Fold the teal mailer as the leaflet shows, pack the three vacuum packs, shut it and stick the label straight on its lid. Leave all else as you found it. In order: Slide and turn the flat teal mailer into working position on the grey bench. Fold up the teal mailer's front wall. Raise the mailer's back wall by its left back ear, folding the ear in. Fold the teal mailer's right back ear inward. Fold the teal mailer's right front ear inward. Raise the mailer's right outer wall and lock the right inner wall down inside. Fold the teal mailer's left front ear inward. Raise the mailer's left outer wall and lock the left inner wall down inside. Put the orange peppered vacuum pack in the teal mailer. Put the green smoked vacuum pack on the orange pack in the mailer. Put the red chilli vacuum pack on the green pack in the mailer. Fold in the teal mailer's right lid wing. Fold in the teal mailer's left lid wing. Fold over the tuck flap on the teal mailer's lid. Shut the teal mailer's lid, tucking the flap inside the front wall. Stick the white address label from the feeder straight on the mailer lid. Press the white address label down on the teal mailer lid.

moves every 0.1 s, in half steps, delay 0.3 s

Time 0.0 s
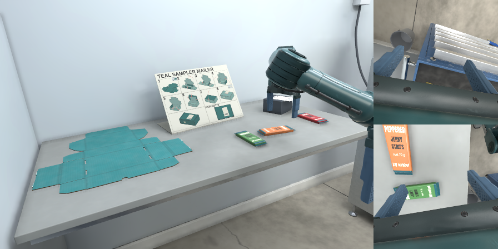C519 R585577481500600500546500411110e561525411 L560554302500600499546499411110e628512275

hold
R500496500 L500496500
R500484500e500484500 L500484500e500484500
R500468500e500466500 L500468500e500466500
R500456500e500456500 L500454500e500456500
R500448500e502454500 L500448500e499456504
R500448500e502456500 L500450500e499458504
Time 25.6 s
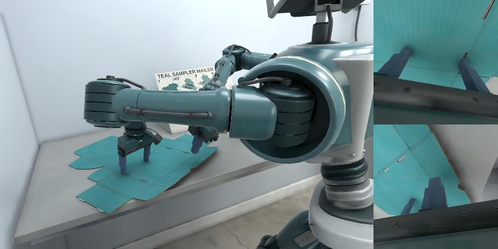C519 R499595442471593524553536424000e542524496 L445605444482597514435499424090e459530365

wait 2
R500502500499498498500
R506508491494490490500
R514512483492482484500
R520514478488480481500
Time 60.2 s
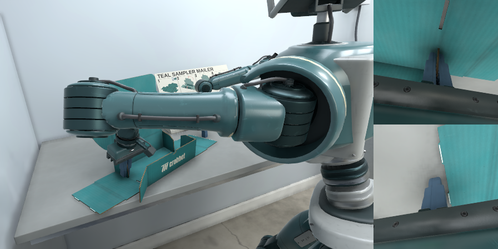C519 R511608505498600498437497423000e584539521 L440604430474594521434499425002e458528348

R485488486
R485472484
R480454481
R477450476
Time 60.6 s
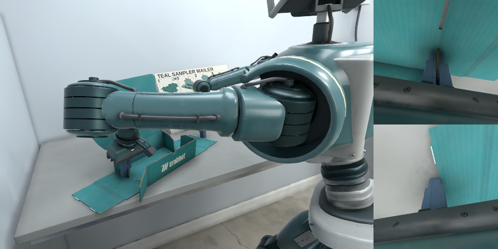C519 R509608504499600499436498423000e582539521 L440604430474594521434499425002e458528348

R470450470
R472460471495498503500
R496494501493498504500
R525534535492498506500e549510512
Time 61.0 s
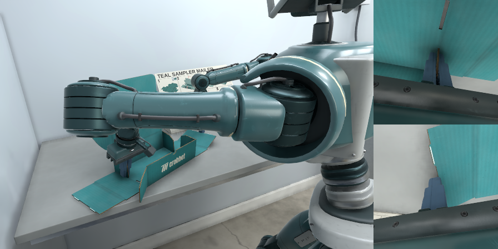C519 R507598501499600499437498423000e580535520 L440604430474594521434499425002e458528348

R526560537492500506500
R512566519492500506500
R502546507
hold
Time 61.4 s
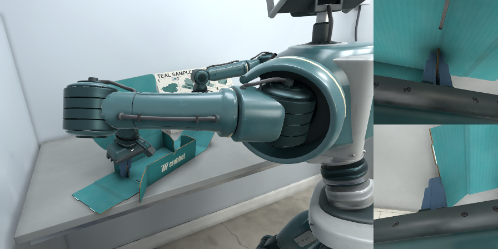C519 R509599504496600495437493422000e585537521 L440604430475594521434499425002e458528348

R496502501
hold
R496502501498500500500
R491504494495500503500
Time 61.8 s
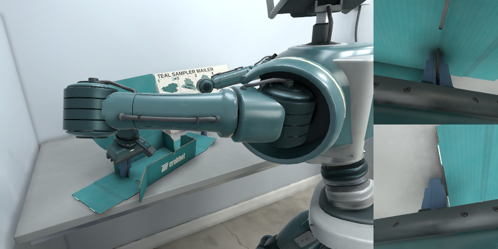C519 R510607505493599492438490422000e587539521 L440604430475594521434499425002e458528348

R485502486490500508500
R483486484482500514500
R485468486477500519512
R485458486476500523500
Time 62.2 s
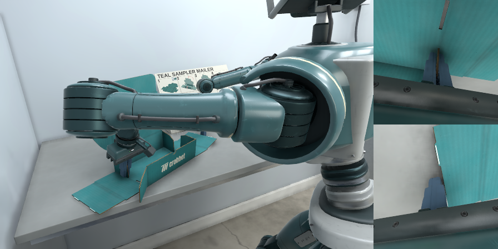C519 R509607503490599489438485423000e587540521 L440604430475594521434499425002e458528348

R485454486479498528526
R480454481482498533500
R477458476484498533517
R475470475489496528500
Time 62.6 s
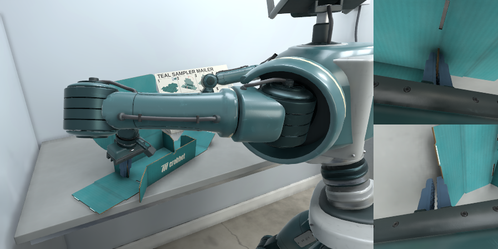C519 R507598501474593473442463427016e595540522 L440604430474594521434499425002e458528348

R477480478493496521508
R479486478496498517500
R477488478496498517514e508500500
R467486467501496523500e500500500
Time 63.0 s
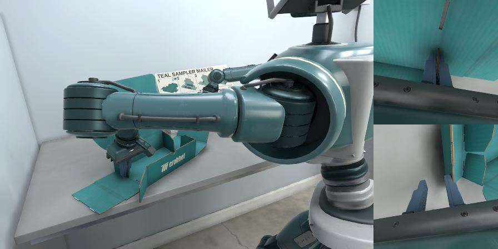C519 R503590496456583465453446430040e601542522 L440604430475594521434499425002e458528348

R455486458506496526519e488506499
R450492453510496527500e478508499
R448500452513496524515e469504501
R449506455513498522500
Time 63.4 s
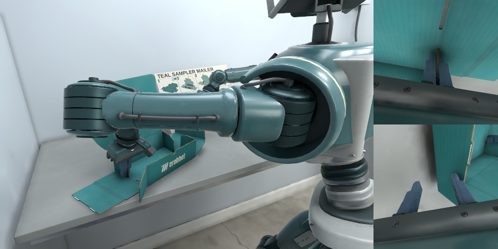C519 R496586489443574465464439429062e601542522 L440604430474594521434499425002e458528348

R452512451514498520494
R469518439515500514500
R486526429519504507487
R487526441525510500500
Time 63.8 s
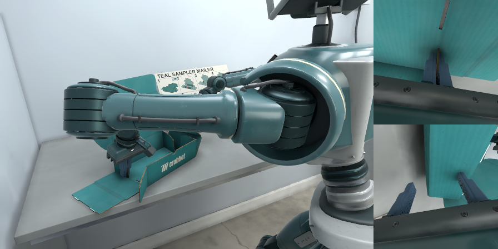C519 R486586479431566470476441423075e594544522 L440604430474594521434499425002e458528348

R478522464528514496494
R480520483527518490500
R485524494524520485496
R488530499523522481500
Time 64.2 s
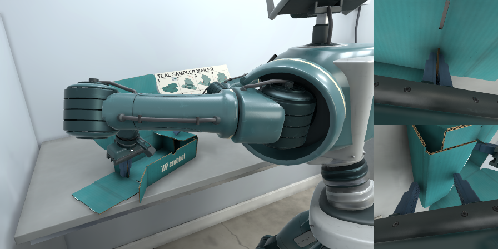C519 R483590467428568486473454416058e583548520 L440604430474594521434499425002e458528348

R488534499524520479495
R489536503522520477500
R493540504520520476490
R496542509520520478500
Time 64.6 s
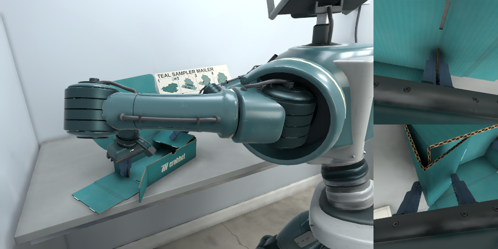C519 R481593467435576511455474415052e569548515 L440604430475594521434499425002e458528348

R496538509519518480489
R499528512514514485500
R502522511506508491490
R503518513503502495490
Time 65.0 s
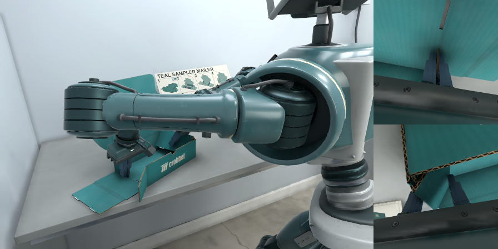C519 R481598468450580533440495420036e556548508 L440604430475594521434499425003e458528348

R504512515501500496490
R506508518499500496490
R508504518499502496490
R506502518501502496490
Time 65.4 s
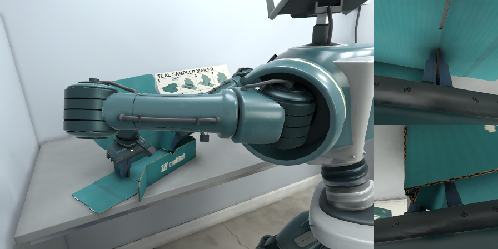C519 R482599469453580537438499422026e555548507 L440604430475594521434499425002e458528348

R505502514503502497490
R503502511502502499490
R503504511500502498491
hold
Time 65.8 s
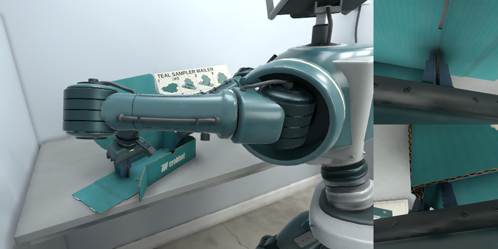C519 R482599470453581536438499422017e556548508 L440604430475594521434499425002e458528348

hold
hold
hold
R501502506503502497490
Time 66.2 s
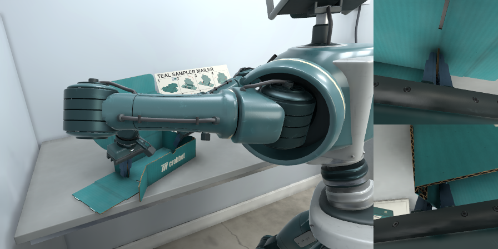C519 R483599471453581536438498422013e556548509 L440604430475594521434499425002e458528348

hold
R499502506500500498497
hold
hold
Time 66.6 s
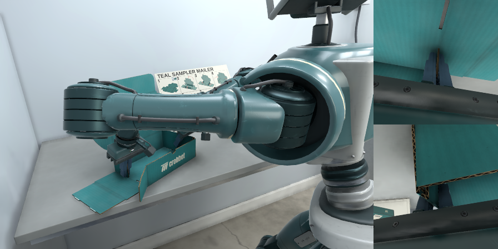C519 R483599471454581537437500422009e556548508 L440604430475594521434500425002e458528348

hold
hold
hold
hold
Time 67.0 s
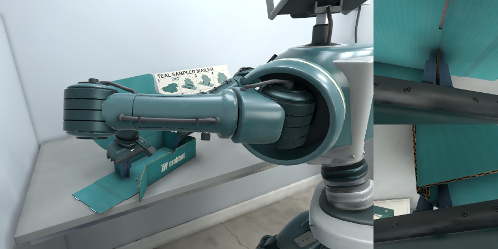C519 R483599471454581537437500422009e556548509 L440604430475594521434500425002e458528348

hold
hold
hold
hold
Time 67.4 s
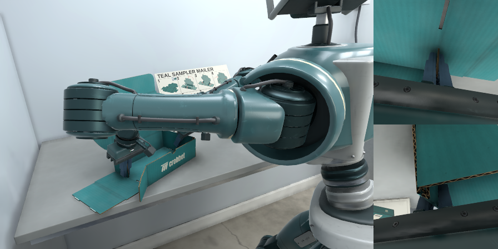C519 R483599471454581537437500422009e556548509 L440604430475594521434500425002e458528348

hold
hold
R499514504
R499524504
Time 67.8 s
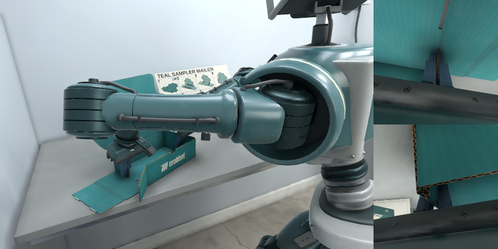C519 R483599471454581537437500422009e556548508 L440604430475594521434500425002e458528348

R499534504
R499544504e501514496
R499550504e501514496
R499554504
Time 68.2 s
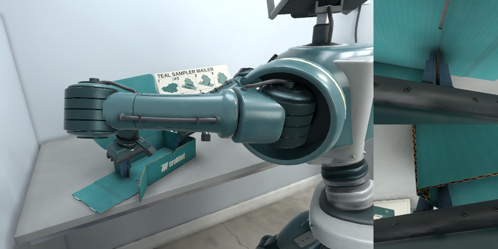C519 R483601471453580538437500422009e556549508 L440604430475594521434499425002e458528348

R499554504
hold
hold
hold
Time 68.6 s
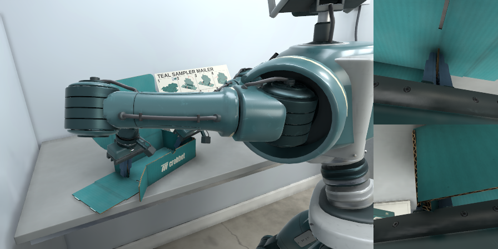C519 R483602471454581537437500422009e556549508 L440604430475594521434499425002e458528348

hold
hold
hold
hold
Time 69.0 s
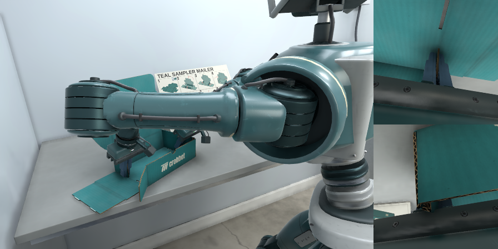C519 R483602471455581537437500422009e556549508 L440604430475594521434499425002e458528348

hold
R497552505
R497554505
R497556505
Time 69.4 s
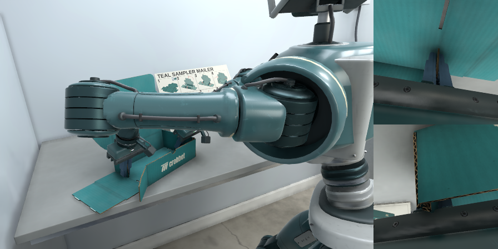C519 R483603471455582536437500422009e556549508 L440604430475594521434499425002e458528348

hold
hold
hold
hold
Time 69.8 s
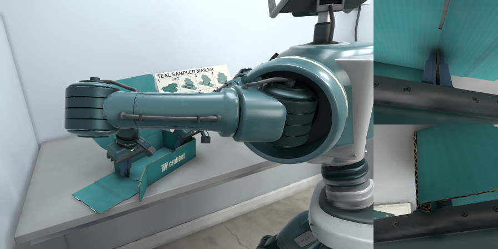C519 R484603471455582536437500422009e556549508 L440604430475594521434499425002e458528348

hold
R494556507
hold
hold
hold
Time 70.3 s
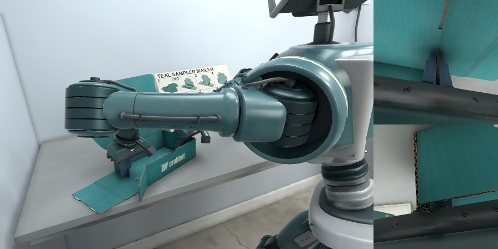C519 R484603471455582536437500422009e556549508 L440604430475594521434499425002e458528348

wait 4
R494538507
R494522507 L501536494497500495510
R494506507 L501536494497500495505
R494494507 L501532496499500496500
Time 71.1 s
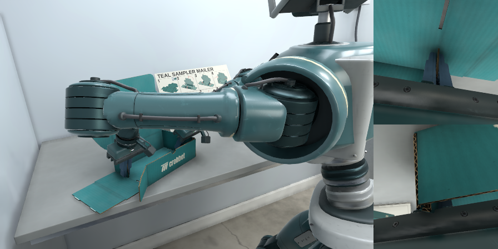C519 R484603471456582536437500422009e556549508 L440604430475594521434499425002e458528348

R494492507
L499530496
R495498505
R495500505
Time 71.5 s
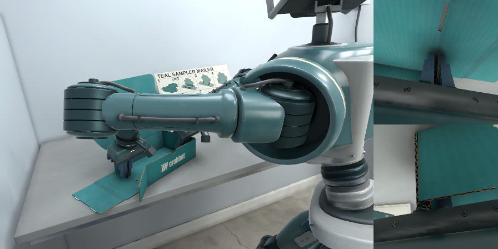C519 R484602471456583536437500422009e556549508 L440605430476595521434500425007e458528348

R495512505
R495524505
R497536505e499512496
R497548505
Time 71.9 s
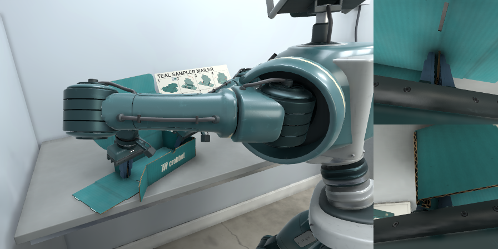C519 R483602471456582536437500422009e556549508 L440605430476595521434500425007e458528348

R497550503
hold
hold
hold
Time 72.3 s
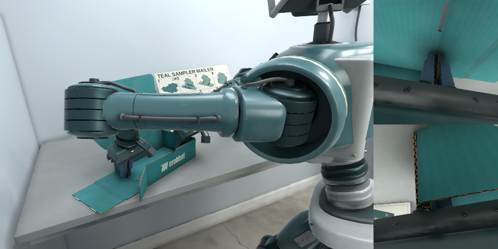C519 R483603471455581537437500422009e556549508 L440605430475594522434500425007e458528348

hold
hold
hold
hold
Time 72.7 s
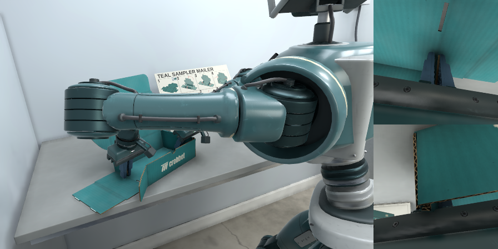C519 R483603471455582536437500422009e556549508 L440605430475594522434500425007e458528348

hold
R497552503
R497556505
hold
R497556505
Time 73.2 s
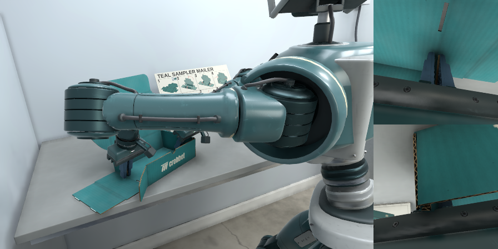C519 R483603471455582536437500422009e556549508 L440605430475594522434500425007e458528348

hold
hold
hold
R497546505 L498514500497500497508
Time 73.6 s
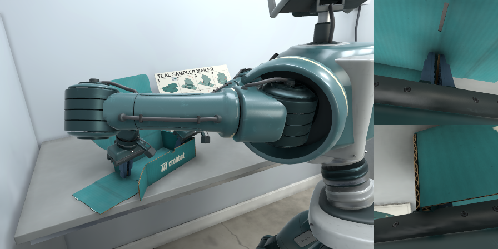C519 R483603471456582536437500422009e556549508 L440605430475594522434500425007e458528348

R497540505 L497498503497500497523
R497538505 L501488515499498498500
L507482529501496502529
L524492547505498505500
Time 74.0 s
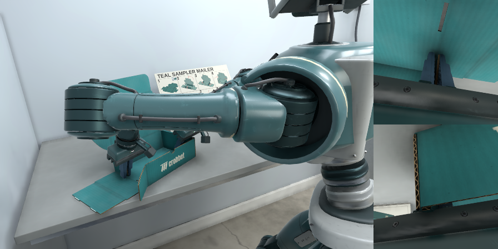C519 R483603471456583536437500422009e556549508 L440605430476595521434500425011e458528348

L534502564506500508526
L527506575506500508500
L515504576506500508500e507504563
L498504561505500505500e508500551
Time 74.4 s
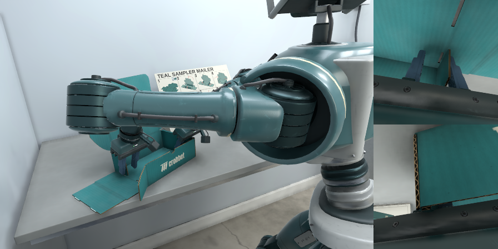C519 R483603471456583535437500422009e556549508 L444602437473594523435500424047e458528355

L487504546503500503500
L486504525
hold
hold
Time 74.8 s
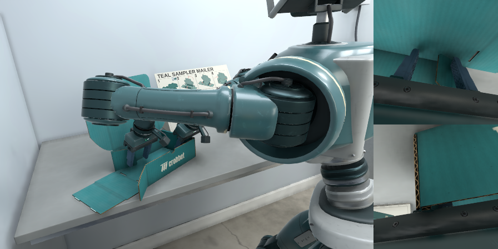C519 R483603471456583535437500422009e557549508 L446602451468591526436499424060e460528367

hold
L490466483499502494460
L487428462499502487460
L487410452497502485460
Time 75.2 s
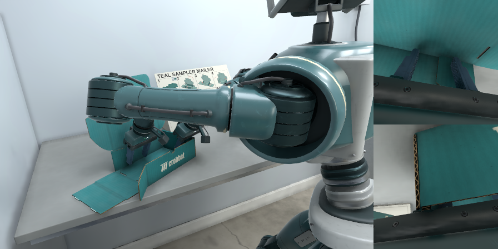C519 R483603471456583535437500422009e557549508 L446602453468591527436500423060e460528367

L492416447496504483460e501460438
L512436435496504483463
L533458422496502483500
L549480415496502483500
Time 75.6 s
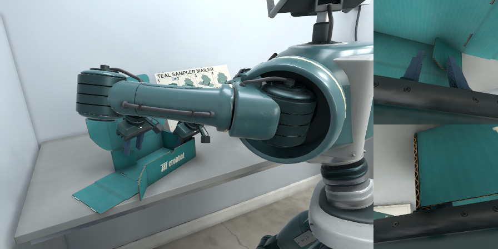C519 R483603471456583535437500422009e557549508 L444587445476593526435505424032e459521355

L556494415496502483500
L560502414496502481500e514502417
L562504412496502481500
L562512414494502482500
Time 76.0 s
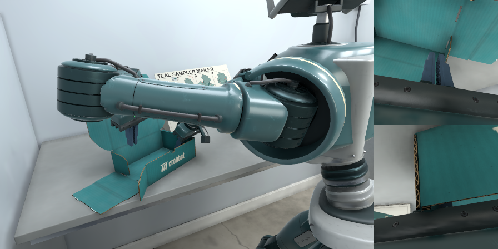C519 R483603471456583535437500422009e557549508 L452578428488596525434511425000e460519337

L556528423494502482500
L537560449496502481500
L516592475496502481500
L504606493496502483500e492534506
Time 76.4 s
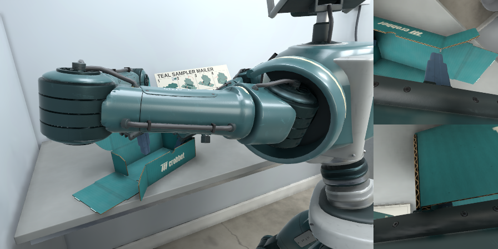C519 R483603471456583535437500422009e557549508 L466579409501597523435518426000e464522320

L493602496496502485500e490530514
L463564485498500489500e500522502
L430526475e507514481
L412504489500500500500e500506502
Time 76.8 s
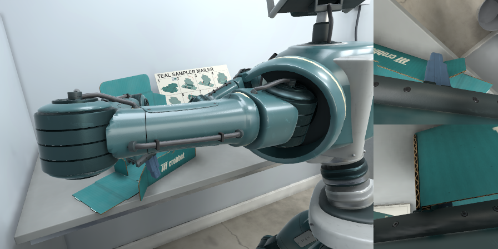C519 R483603471456583535437500422009e557549508 L470598404514597520437524427000e464530320

L412504514e489496528
Re500518498 L425504546
L442500568
L470502579
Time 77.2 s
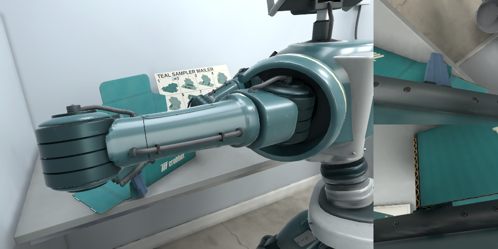C519 R483603471456583535437500422009e557550508 L456603401517597520437526427000e463531321

L497506582
L522502577
L544504566
L557502545
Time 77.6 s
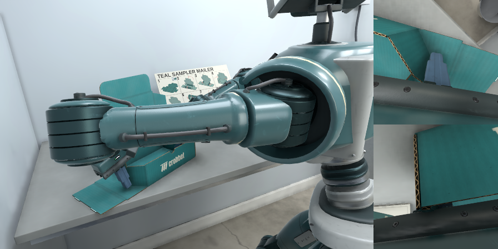C519 R483603471456583535437500422009e556549508 L447603414517597519437526427000e459531337

L560502525
L551502508
L541504500
L523504497
